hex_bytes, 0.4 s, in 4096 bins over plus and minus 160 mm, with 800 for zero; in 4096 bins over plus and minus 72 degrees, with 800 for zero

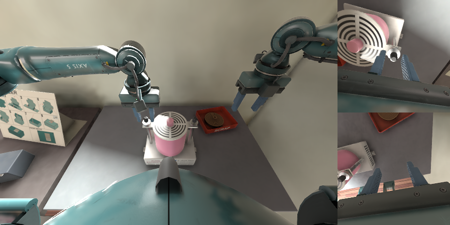R 265 267 285, 1 100 0, 100 -1 -1, 59. L -84 308 270, 0 100 0, -100 0 0, 36. Base. Head 0 46. Camera 558, 0 72 70, 100 0 0

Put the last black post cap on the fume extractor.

8008008008008008007587DF8FF5D48037FD801758800800800800800
